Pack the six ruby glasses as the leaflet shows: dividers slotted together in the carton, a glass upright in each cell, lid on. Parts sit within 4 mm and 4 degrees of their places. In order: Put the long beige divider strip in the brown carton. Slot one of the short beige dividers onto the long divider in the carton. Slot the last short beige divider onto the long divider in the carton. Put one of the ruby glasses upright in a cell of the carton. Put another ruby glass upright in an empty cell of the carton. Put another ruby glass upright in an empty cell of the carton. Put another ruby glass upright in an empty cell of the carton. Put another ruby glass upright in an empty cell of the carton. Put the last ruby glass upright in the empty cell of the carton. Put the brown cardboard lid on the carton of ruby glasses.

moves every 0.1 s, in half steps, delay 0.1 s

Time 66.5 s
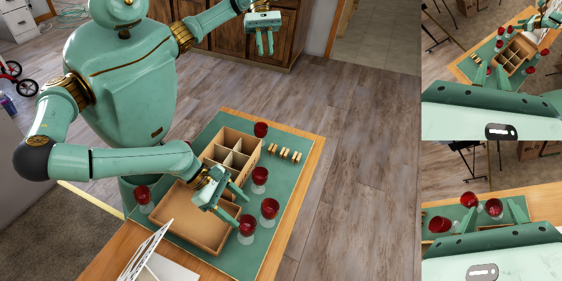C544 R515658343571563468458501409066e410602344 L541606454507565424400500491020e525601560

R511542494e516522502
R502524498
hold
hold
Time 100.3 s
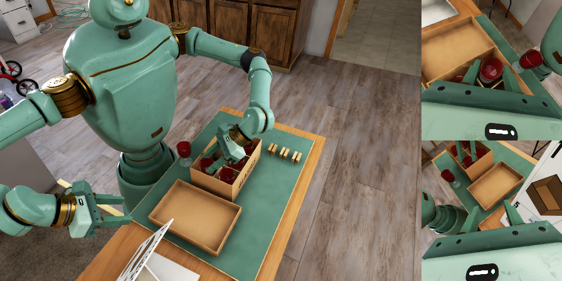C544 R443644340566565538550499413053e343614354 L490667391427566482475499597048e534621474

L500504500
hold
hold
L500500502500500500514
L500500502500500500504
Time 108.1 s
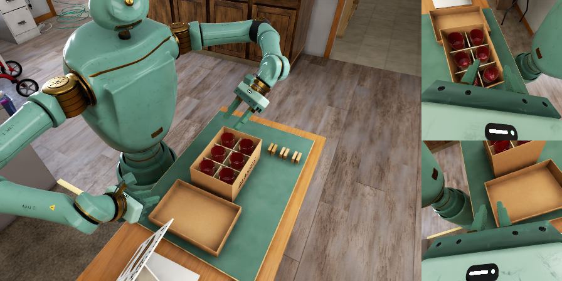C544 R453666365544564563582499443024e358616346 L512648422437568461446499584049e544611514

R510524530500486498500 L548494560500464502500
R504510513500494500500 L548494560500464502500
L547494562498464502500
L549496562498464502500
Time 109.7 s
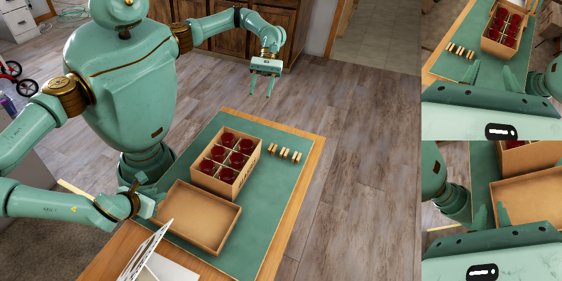C544 R456673371538564566587499451024e365618344 L539645454473565429406498534050e526614560

R509542520 L500500500
R506538513
R503534507
R500524502
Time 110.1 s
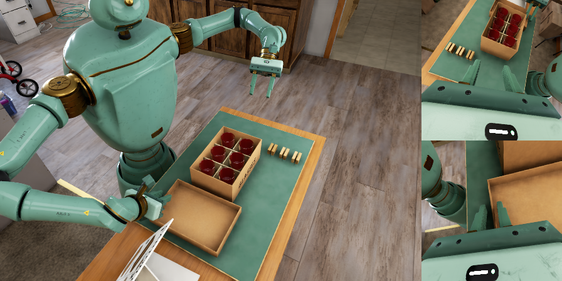C544 R458681375538564567587499451024e368621343 L539646454473565429406498534050e526614560

hold
R500502500
R500500500500500500476
hold
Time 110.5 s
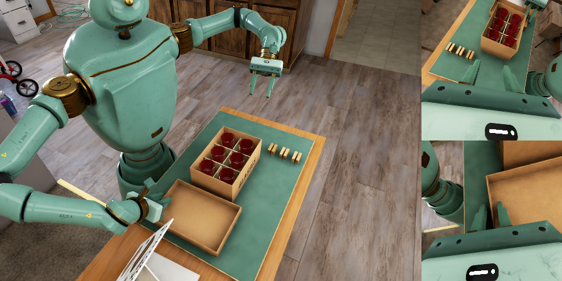C544 R458684375538564566587499451024e369622343 L539646454473565429406498534050e527614560

hold
hold
R500494502 L498500500500500502500
R500474500 L495502495506500515500
R500450500 L492502489510500530500
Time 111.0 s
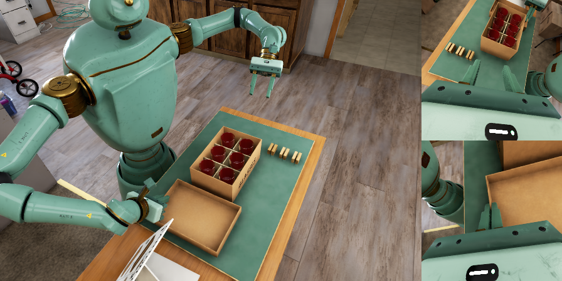C544 R458684375538564567587499451002e369622343 L539646454473565429406498534050e527614560

R498428500 L488502484513500536500
R500410500 L488502484513500536500e523494467
R502398502 L488502486513500534500
R501398506500496500500 L488500486513500534500
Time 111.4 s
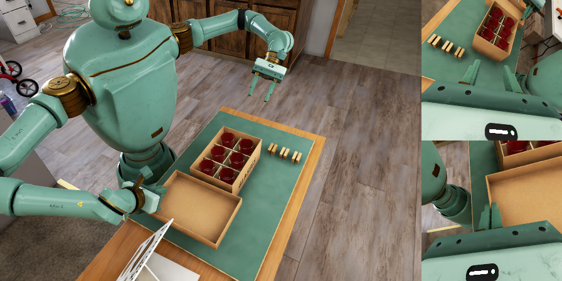C544 R458669375538564566587499451002e366618343 L536646451457562435410472533050e531613553

R504414517500484500500 L488502486513500536500
R510430530500472500500e546474489 L490502486513500536500
R513454536502466500500e556474488 L490500486513500536500
R512474538502464500500e564484490 L490498484513500536500
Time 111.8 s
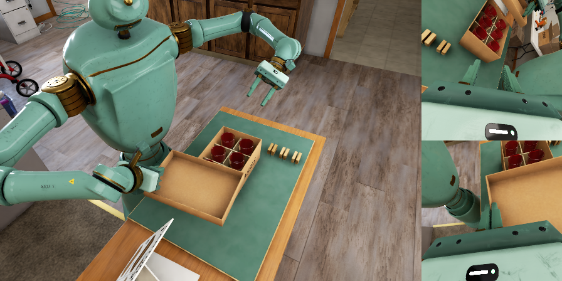C544 R459650378531565570592499461002e370612342 L534647448441555441421446529050e536614546

R510488538500464498500 L488498484513500534500
R510496538500464498500 L488500484513500534500
R509496536500464500500 L488498486511500536500
R509496536500464500500 L488500486513500536500
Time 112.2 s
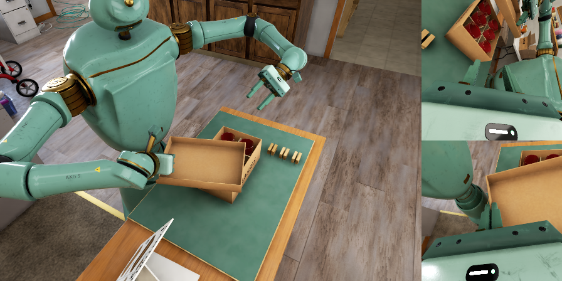C544 R461647386511564576599499487002e383609340 L532647444428543446439424522050e539616539

R511496536500466500500 L488498484513500536500e509508469
R511496534500466500500 L487498482513500536500e509508467
R509496534500466500500 L487496482513500536500
R509496534500464498500 L487498482513500536500
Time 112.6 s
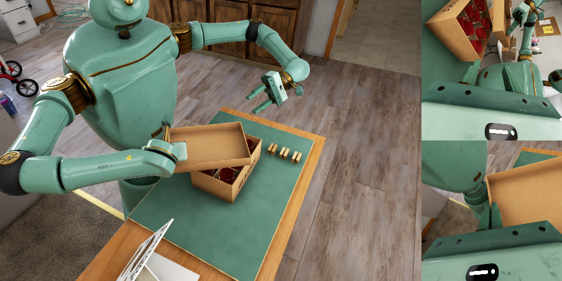C544 R464646394490564576599499514002e398607341 L529646440418526449462408514050e541618532

R511496534500464498500 L485496479511498534500
R509496534500466500500 L481498479511498534500
R508496528500472500500 L475498476511500532500
R507496519500480500500 L474498474510500526500
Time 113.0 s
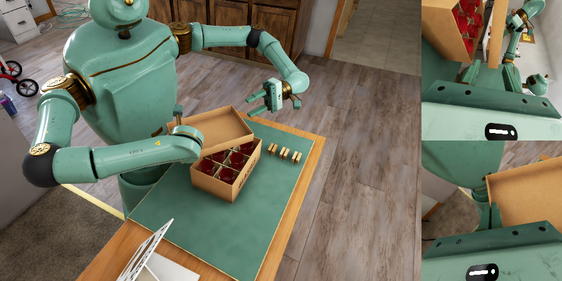C544 R466645401470564571592499540002e412606345 L526646436414508450488401504050e542623526

R502498510500488500500 L482498483506500515500
hold
L498498502
hold
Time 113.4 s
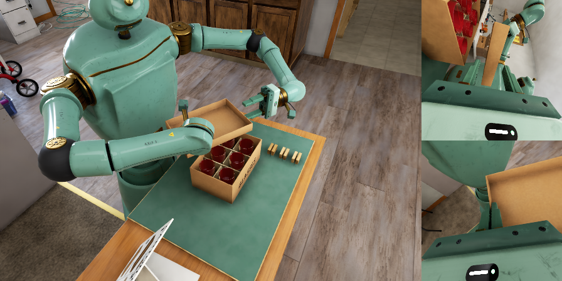C544 R467645404463564567587499549002e418605347 L522646432413500451501400499050e542625523

hold
hold
L498498500
R498500500
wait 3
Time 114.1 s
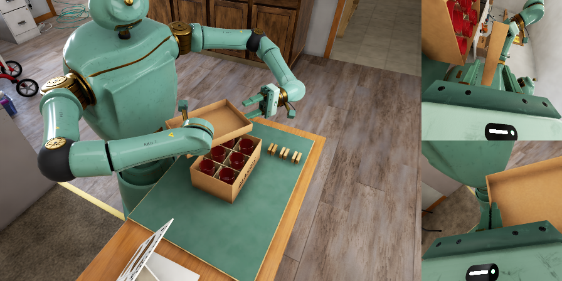C544 R467645403463564567587499549002e418605347 L522646432413500451500400499050e542625523

L485498492498500500500
L474498484
L474500486
L483500491500500502500
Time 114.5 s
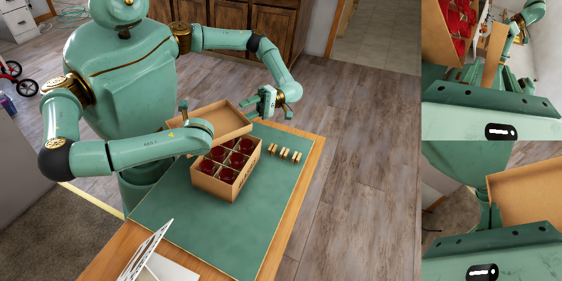C544 R467645403463564567587499549002e418605347 L519646430413500451500400500050e542626523

L490498497
L496498499500500500500
hold
L500500500500500500471
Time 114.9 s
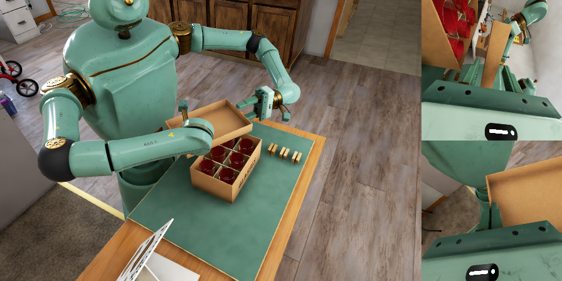C544 R467645403463564567587499549002e418605347 L517646429413499451501400500050e542626522

hold
hold
hold
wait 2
R500498500500500500522
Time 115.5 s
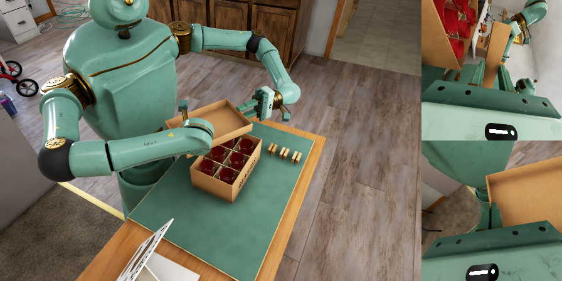C544 R467645403463564567587499549002e418605347 L517646429413499451501400500029e542626522

hold
hold
hold
R498482502
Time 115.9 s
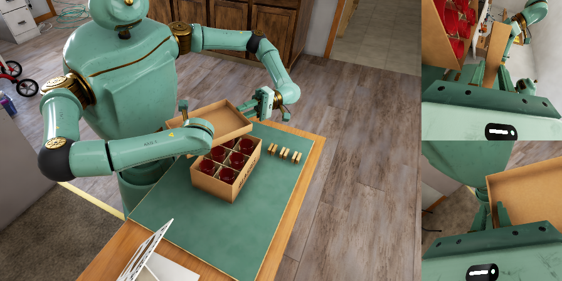C544 R467645403463564567587499549024e418605347 L517646429413499451501400500029e542626522

R498450502
R497438493500508498500
R493452481500520500500e459480488
R491476468500530500500e444492481
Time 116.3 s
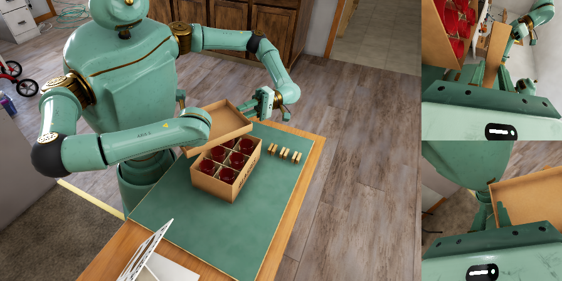C544 R467636402466564569589499545024e416601347 L517646429413499451501400500029e542626522

R489492464500534500500e438502480 L498498500
R489500464500536500500
R491506466500536500500
R491510464500536500500
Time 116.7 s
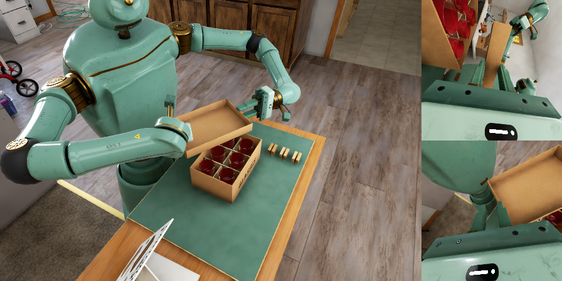C544 R465634395485565575598499520024e403601343 L517646429413499451501400500029e542626522

R491510464500536500500
R491508464500536500500 L500494500500494500500
R491508464500536500500 L502488498500484500500
R491510466500536500500 L505482497500476500500
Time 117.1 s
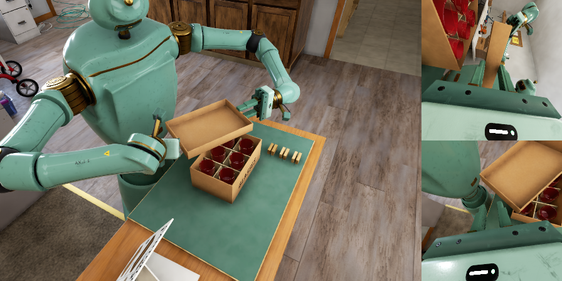C544 R463636387506564576600499493024e389605341 L517645429415499448501400500029e542626523

R491510466500534500500 L507478497500472500500
R492510462500536500500 L509478497500468500500e488486551
R492508462500536500500 L509478497498468500500e486486550
R492508462498536500500 L509478497500468500500e485490548
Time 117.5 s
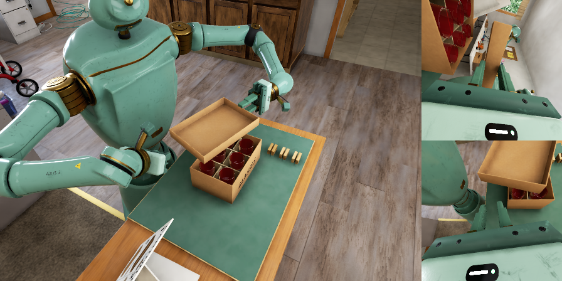C544 R461639379526564572594499466024e376608341 L519641428428500430501400500029e540624533

R492510462498536500500 L510478498500468500500e485490542
R490510462500536500500 L509480497500472500500
R490510460500536500500 L507482497500478500500
R490510458500536500500 L504488499509484518500
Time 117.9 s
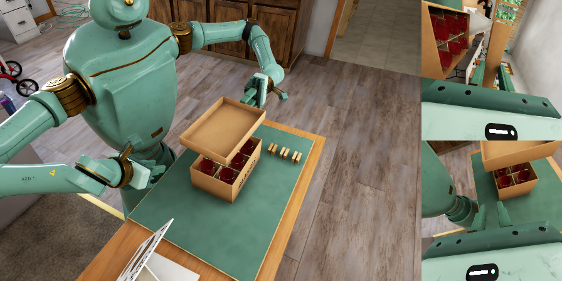C544 R459641370545564562581499442024e364610344 L521637427445500416500400500029e537622542

R490510458500536500500 L502496500527492549500
R488510458498536500500 L500498502541500573500
R488510458498536500500 L498498502548502586500
R490508462500530500500 L498498500553500593500
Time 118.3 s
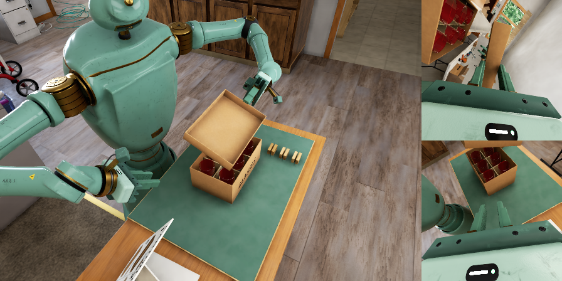C544 R457643361560564547563499422024e354612348 L522636427449500414539411477029e536620544

R490506470500524500500 L500498500555500593500e503478494
R495504481500516500500 L500500500553500593500
R497502493 L500500502552500595500
L498500502554500595500e503476494
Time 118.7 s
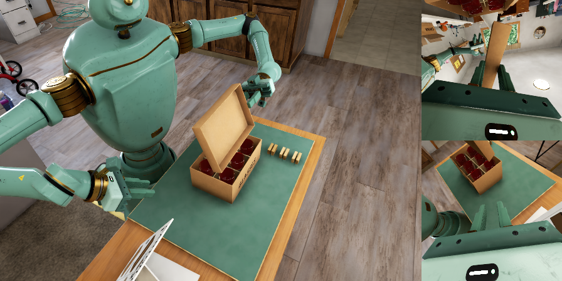C544 R455645355567564538550499413024e348613351 L522636427450500413583472452029e537616543

L498498500555502593500
L498498500553502593500
L500500500552500595500
L500498502554500595500
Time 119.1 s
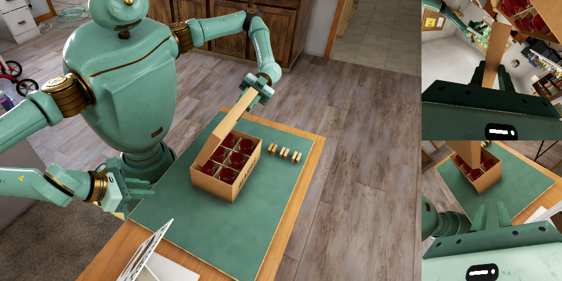C544 R455645355567564538550499413024e348613351 L522636427450500414574551457029e537611542

L500498502554500595500e501486496
L498498500551500591500e500494500
L498500500546500584500e500500500
L500512500535502562500
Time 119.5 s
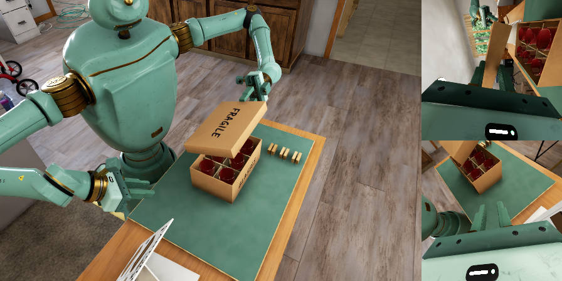C544 R455645355567564538550499413024e348613351 L522636427450500414520597489029e538608541

L500536500516502529500
L500554500503500507500
L500564500
L500560502
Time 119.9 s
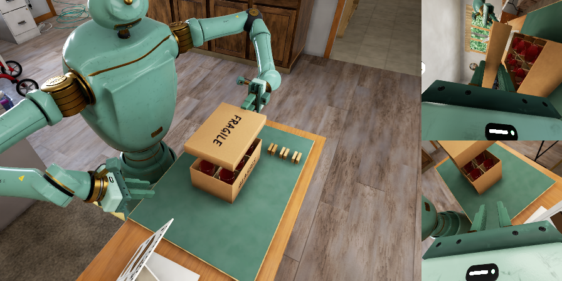C544 R455645355567564538550499413024e348613351 L522644427449500414500600500029e539611539

L500552502
L498536502
L498516500
hold
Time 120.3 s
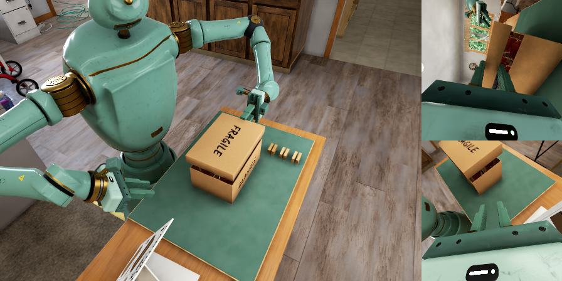C544 R455645355567564538550499413024e348613351 L521654427449500414500600500029e540616536

hold
hold
L500512502502500500500
L502524502
L502526500
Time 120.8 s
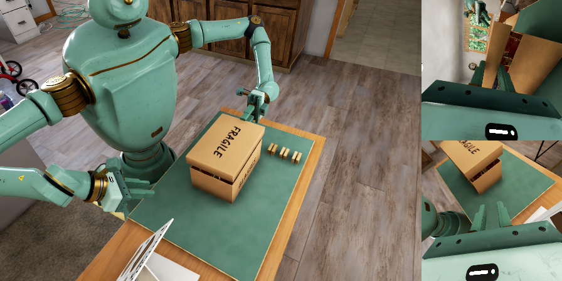C544 R455645355567564538550499413024e348613351 L522656427449501414500600501029e540616535

L500522500502498500500
L500516500
L498516502
L500520500
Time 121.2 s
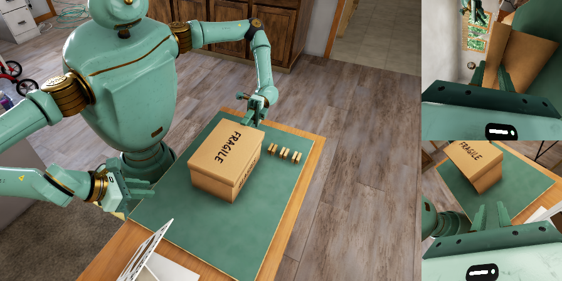C544 R455645355567564538550499413024e348613351 L522660427450502413500600502029e540619534

L500524500
L500522500
L500522500
L498516500
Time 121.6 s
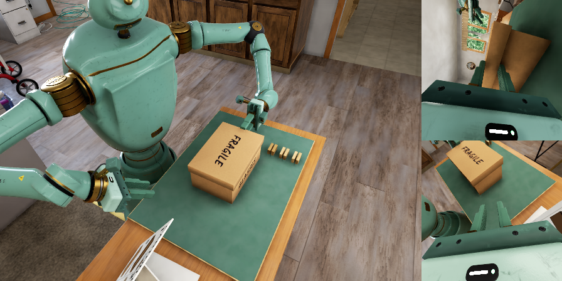C544 R455645355567564538550499413024e348613351 L522665427450502414500600502029e540621532

hold
hold
L500500502
L500500502500500502514
L500500502500500502513
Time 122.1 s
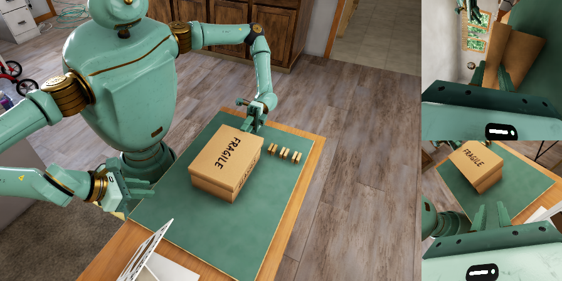C544 R455645355567564538550499413024e348613351 L522667427450502414500600502029e540622532

hold
hold
L502498502
L511498520
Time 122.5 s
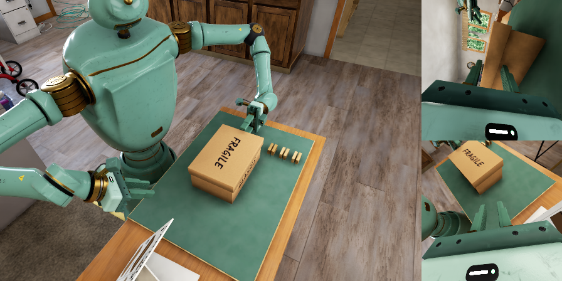C544 R455645355567564538550499413024e348613351 L522667427450501414500600501042e540623532

L521494538
L526474544
L524452544e484478550
L522436542e479478556
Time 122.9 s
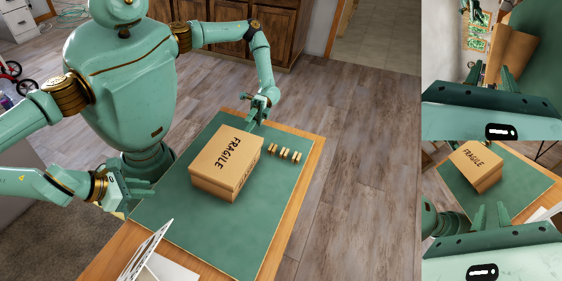C544 R455645355567564538550499413024e348613351 L527664435450501413500600502042e539620537

L520428540
L519432535
L514448526
L508472513
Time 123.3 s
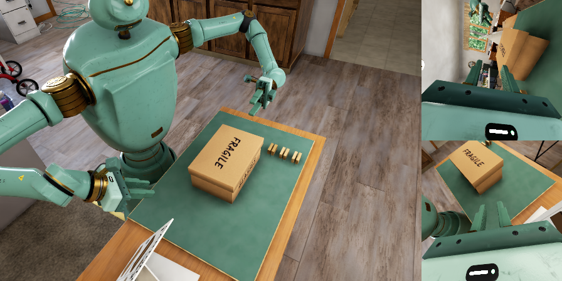C544 R455645355567564538550499413024e348613351 L531650443450501413500600502042e534615549

L501490504
hold
hold
hold
